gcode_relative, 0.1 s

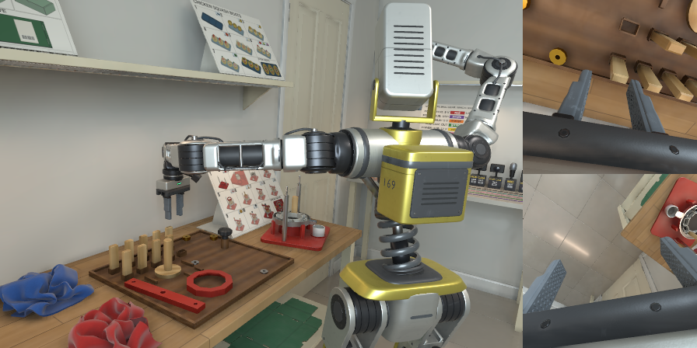R 378 -244 518, 0 0 -100, 0 100 0, 110. L 443 543 136, 0 -1 -100, -71 71 -1, 42. Base. Camera -788 583 522, 95 -26 -20, -26 -97 4

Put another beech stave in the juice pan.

T2 G91 G1 X-1.4 Y4.9 Z-4.8 A-0.1 B0.0 C-1.3 S41.9
